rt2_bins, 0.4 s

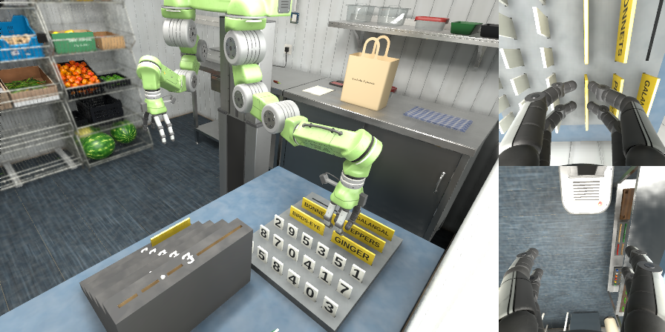R 314 -47 162, 0 0 -100, 0 100 0, 126, tips 18 -74 147, 18 74 147, -18 74 147, -18 -74 147. L 176 712 102, 0 -2 -100, -100 3 0, 15, tips 18 16 146, 18 -16 146, -18 -16 147, -18 16 147. Base. Camera 819 969 678, -61 -60 -52, -72 70 4

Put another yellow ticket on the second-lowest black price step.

0 128 128 128 128 128 128 0 128 128 128 128 128 128 128 128 128 128 128 128 119 144 118 128 127 136 224 128 128 128 128 128 128 128 128 128 128 128 128 128 128 128
